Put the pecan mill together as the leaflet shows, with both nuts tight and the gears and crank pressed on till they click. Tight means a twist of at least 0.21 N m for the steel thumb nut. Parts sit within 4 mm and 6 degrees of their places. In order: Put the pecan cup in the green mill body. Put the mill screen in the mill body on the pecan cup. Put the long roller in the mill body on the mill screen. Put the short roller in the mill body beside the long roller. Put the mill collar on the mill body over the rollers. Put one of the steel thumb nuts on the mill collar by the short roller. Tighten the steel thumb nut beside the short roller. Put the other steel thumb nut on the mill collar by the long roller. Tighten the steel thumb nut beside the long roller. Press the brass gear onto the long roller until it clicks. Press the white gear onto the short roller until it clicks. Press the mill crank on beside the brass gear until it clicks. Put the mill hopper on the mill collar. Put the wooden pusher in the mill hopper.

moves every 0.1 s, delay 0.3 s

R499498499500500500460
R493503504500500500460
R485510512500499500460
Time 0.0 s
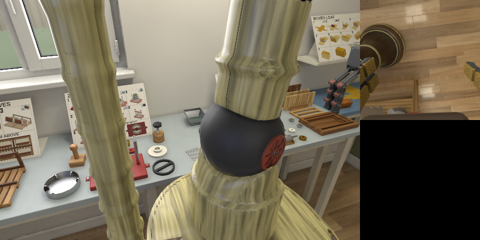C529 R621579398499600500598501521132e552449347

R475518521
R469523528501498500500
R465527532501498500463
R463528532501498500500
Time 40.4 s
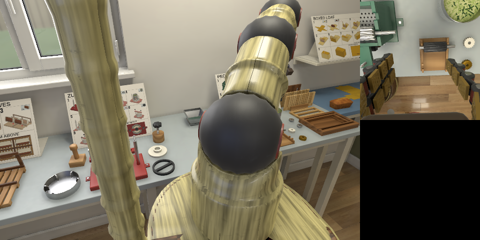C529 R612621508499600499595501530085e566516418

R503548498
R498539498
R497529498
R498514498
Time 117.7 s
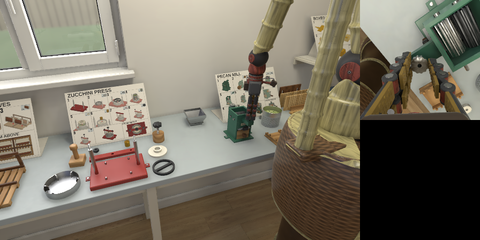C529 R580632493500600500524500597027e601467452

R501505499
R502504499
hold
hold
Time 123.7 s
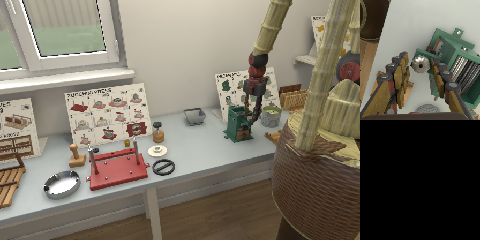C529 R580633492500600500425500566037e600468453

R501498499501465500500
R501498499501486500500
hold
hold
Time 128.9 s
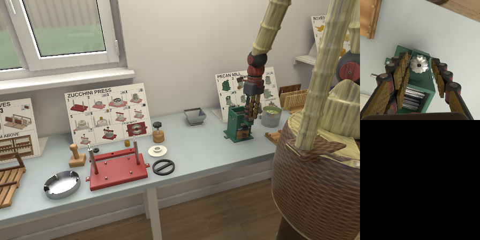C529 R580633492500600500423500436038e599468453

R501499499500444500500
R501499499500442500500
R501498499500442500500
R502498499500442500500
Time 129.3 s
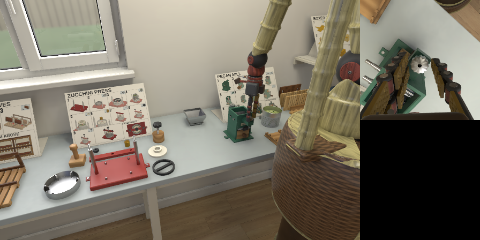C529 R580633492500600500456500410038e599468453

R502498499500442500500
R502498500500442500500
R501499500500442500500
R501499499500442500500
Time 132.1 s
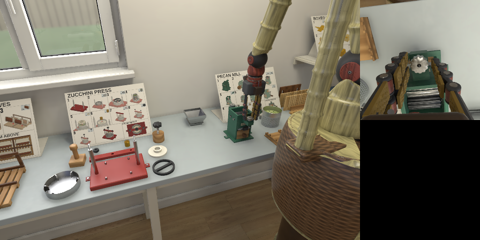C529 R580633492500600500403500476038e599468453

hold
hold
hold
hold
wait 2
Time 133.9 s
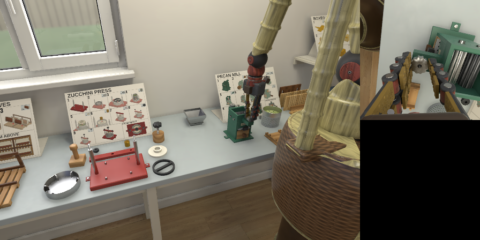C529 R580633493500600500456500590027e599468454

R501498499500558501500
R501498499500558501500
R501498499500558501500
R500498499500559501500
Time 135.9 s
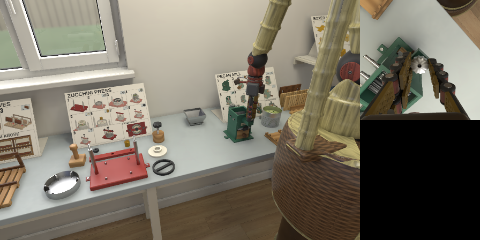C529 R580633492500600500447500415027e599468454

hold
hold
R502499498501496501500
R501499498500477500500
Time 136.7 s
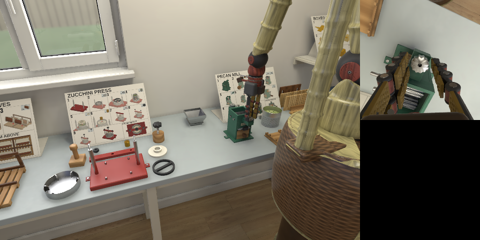C529 R580633492500600500431500427037e599468454

R501498499500442500500
R501498499501442500500
R501499500501442500500
R502498499500442499500
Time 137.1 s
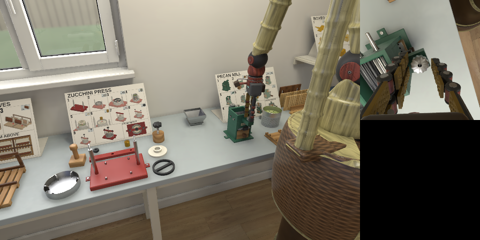C529 R580633492500600500505500400037e599468454

R502498499500442499500
R501498500500442500500
R501499500500442500500
R501499499500442500500
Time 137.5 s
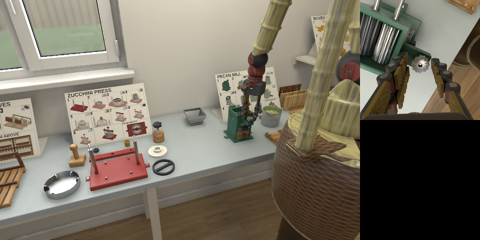C529 R580633492500600500577500437037e599468453

R501499499500442500500
R501498499500442500500
R502498499501441500500
R501498500501441500500
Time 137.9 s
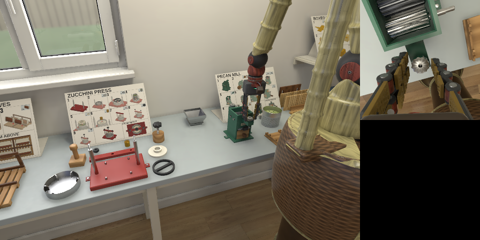C529 R580633493500600500599500515037e599468454

R501499499501442499500
R501499499500442499500
R501499499500442500500
R501498500500442500500
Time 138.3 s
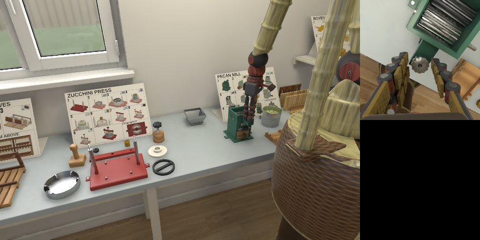C529 R580633493500600500555500583037e600468453

R501498499500442500500
R501498499501442500500
R501498499501442500500
R501498499500442500500
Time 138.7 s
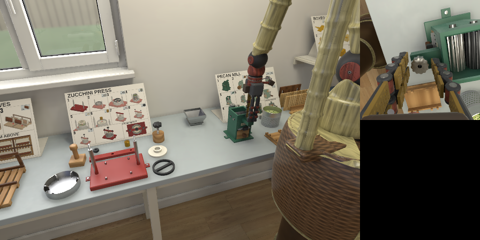C529 R580633493500600500476500597037e599468454

R501499499500442499500
R501499500500442500500
R501499499500446500500
R502498499501465500500
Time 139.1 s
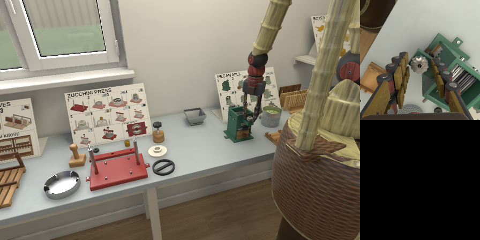C529 R580633492500600500412500548037e599468453

hold
R501498499500498500500
hold
hold
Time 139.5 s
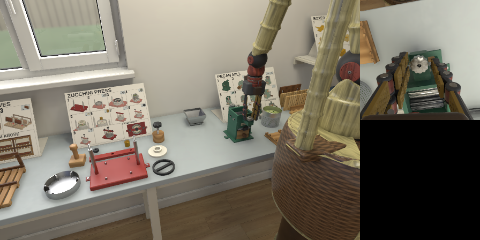C529 R580633493500600500402500479037e599468453

R501499500
R501500499500500500479
R501500499
hold
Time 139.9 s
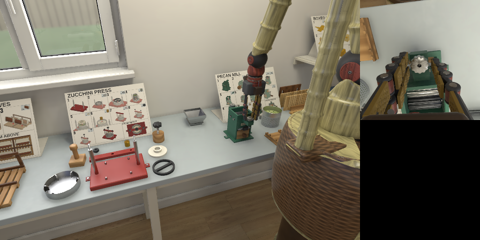C529 R580633493500600500403500477037e599468453

hold
hold
hold
hold
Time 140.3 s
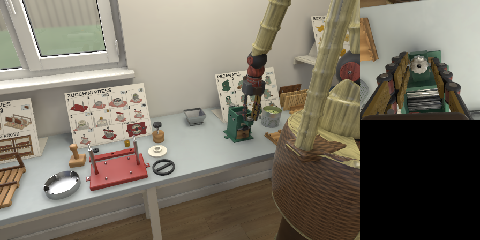C529 R580634493500600500403500477037e599468454

hold
hold
hold
R500498499500504501500
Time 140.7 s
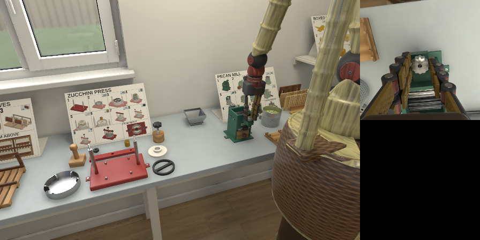C529 R580634493501600500403501477028e599469454

R500498499500523501500
R500498499500544501500
R500498500500556501500
R500498500500559501500
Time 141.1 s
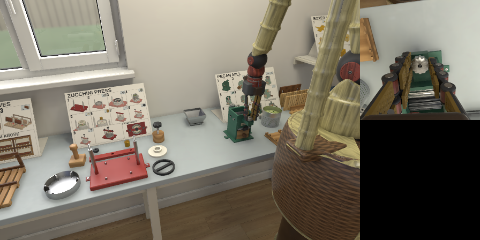C529 R580634493501600500402500479027e599469454

R500498500501559501500
R500498500501559500500
R500498500500559501500
R501498500500559501500
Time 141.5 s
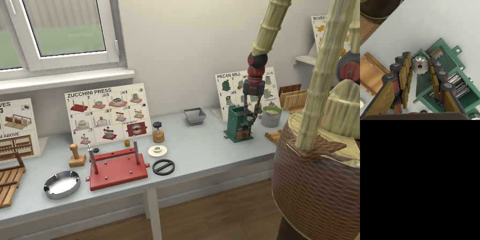C529 R580634492500600499412500547027e599469454

R501498500500559501500
R501498500500558501500
R501498500500558501500
R501498500500558501500
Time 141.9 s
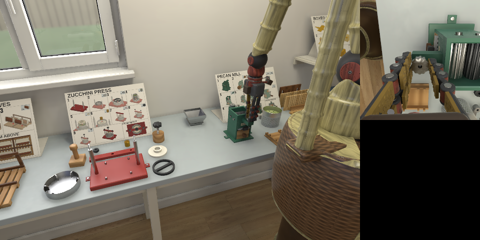C529 R580634492500600500476500597027e599468454

R501498500500558501500
R501498500500558501500
R501498499500558501500
R501498499501558501500
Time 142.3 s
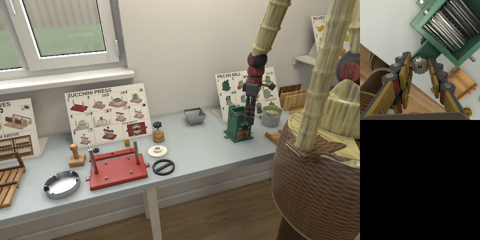C529 R580634493501600500555500583027e599469454

R501498499501558501500
R501498499500559501500
R501498499500559501500
R500498499501558501500
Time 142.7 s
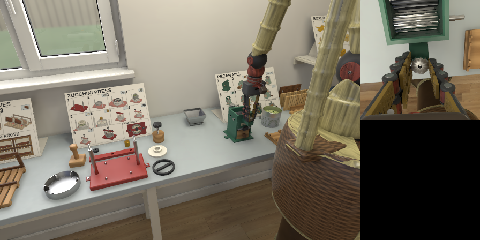C529 R580634493501600500599499516027e599468454

R500498499501558501500
R500498499501558501500
R500498499501558501500
R500497499501558501500
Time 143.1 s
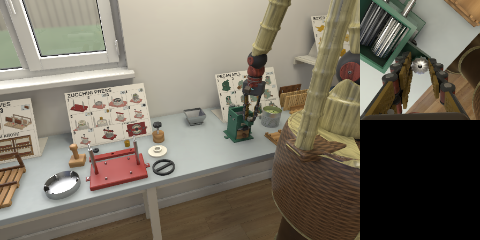C529 R580634493501600499578499437027e599469454

R500497499501558501500
R500497499501558501500
R500497500501558501500
R500497500501554501511
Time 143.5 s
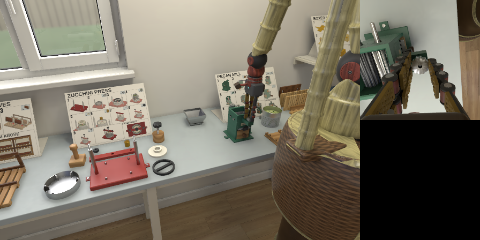C529 R580634493501600499506499400027e599469454

R500497500501535501500
R500497500501514501500
hold
R501499498500500500500
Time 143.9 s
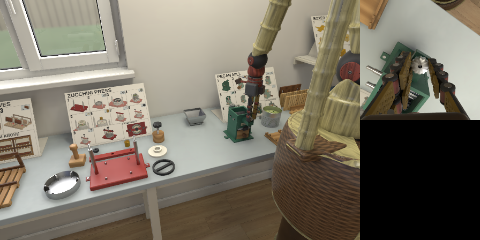C529 R580634492500600499432500427027e599469454

hold
R502499499500496500500
R502499499500477500500
R502498499500456500500
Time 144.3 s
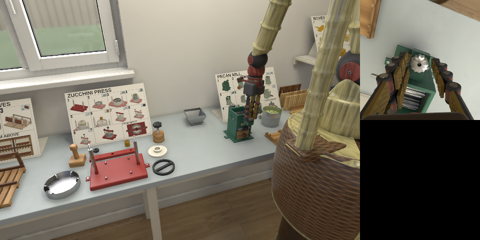C529 R580633493500600500423500436038e599468454

R501498499500445500500
R501498499500443500500
R501499499500442499500
R501499499500442500500
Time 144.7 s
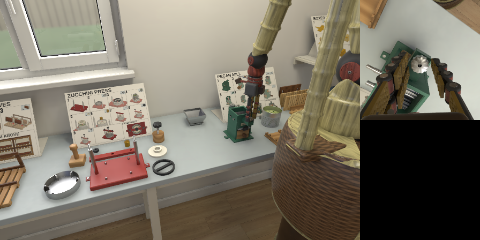C529 R580634493500600500446500416038e599468454

R501499499500443500500
R502498499501443500500
R502498499501442500500
R502498499500442500500
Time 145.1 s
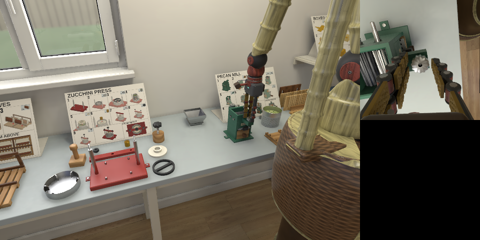C529 R580634493500600500526500403038e599469454

R501499499500443499500
R501499500500443499500
R501499500500443500500
R501498500500443500500
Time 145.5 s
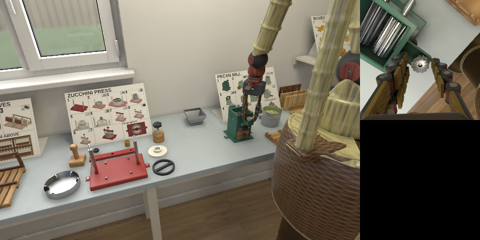C529 R580634492500600500588500453038e599468453

R502498499500442500500
R502498499500442500500
R501498499501443500500
R501499500501443500500
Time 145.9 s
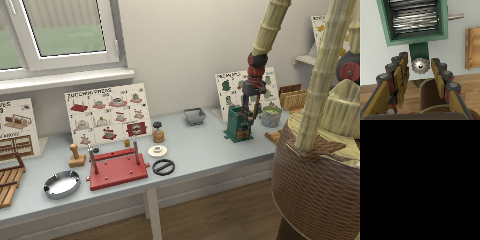C529 R580634493500600500595500532038e599469454

R501499499500442499500
R501499499500442499500
R501498499500443500500
R501498499500443500500
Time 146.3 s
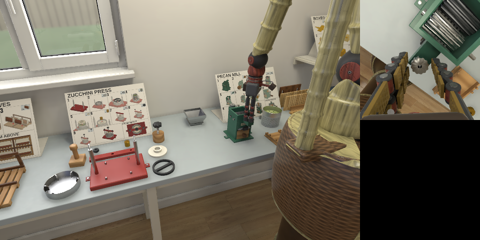C529 R580634493500600500541500591038e599468454

R501498499501443500500
R501498499501442500500
R501499499500442500500
R501499499500443500500
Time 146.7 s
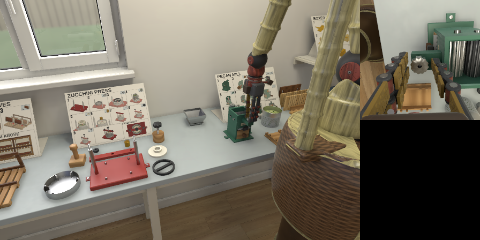C529 R580634493500600499461501592038e599469454

R501499499500443500500
R501498499501446500500
R501498499500465500500
hold
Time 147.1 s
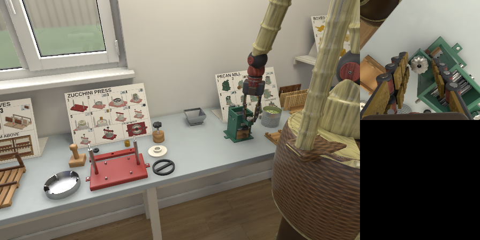C529 R580634493500600500406500534038e599469454

R502499499500498500500
hold
R501498499
hold
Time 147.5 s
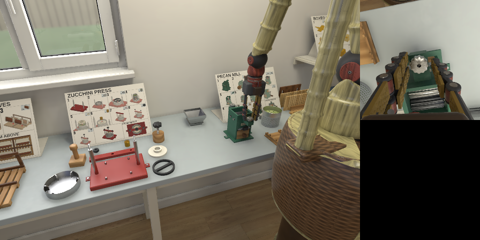C529 R580634493500600499401500483038e599469454

hold
R501499499500500500478
hold
hold
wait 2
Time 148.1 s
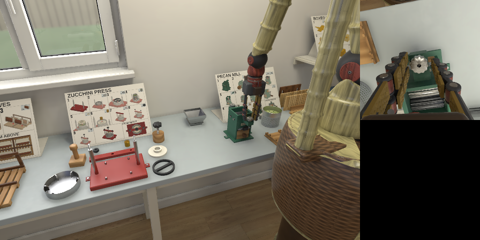C529 R580634493500600500402500483038e599469454

hold
hold
hold
hold
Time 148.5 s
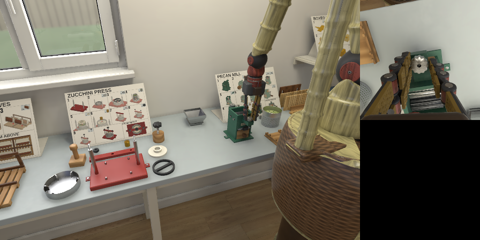C529 R580634493500600500402500483028e599469454

R501498499
R501498499500512500500
R501498499500534500500
R501498499500550501500
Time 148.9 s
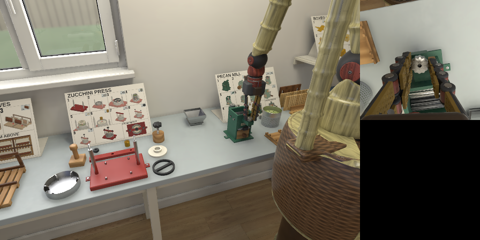C529 R580634493500600500402500483027e599469454

R501498499500556501500
R501498499500556501500
R500498499500556501500
R500498499500556501500
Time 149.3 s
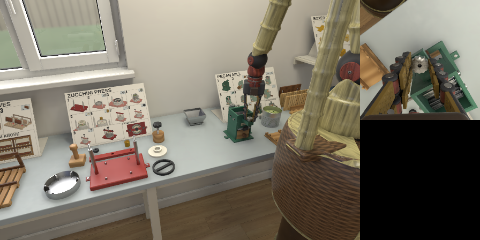C529 R580634493500600500405500532027e599469454

R500498499500556501500
R500498499500556501500
R500498499500556501500
R500498499501556501500
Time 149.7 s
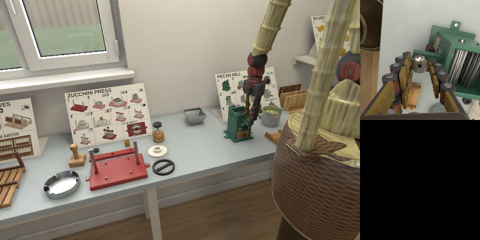C529 R580634493501600500457501590027e599469454

R500498499501557501500
R500498500501557501500
R500498500500556501500
R500498500501556501500
